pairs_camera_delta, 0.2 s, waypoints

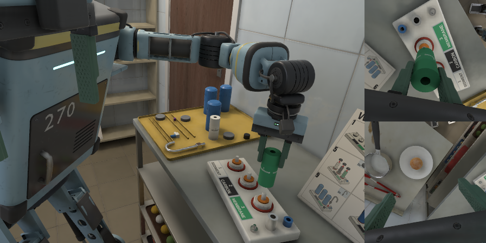R -124 -8 243, -4 90 44, 30 -41 86, 110. L 218 92 639, -4 89 45, -89 -24 39, 39. Base. Camera 536, 4 -90 -44

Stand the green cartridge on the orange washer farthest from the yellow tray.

R: position x=+0 y=+0 z=+0 | L: position x=+1 y=+18 z=+7 rotation rx=-0.3 ry=+0.1 rz=-0.3 grip=-8 | base forward=+0 left=+0 turn_left=+0.0
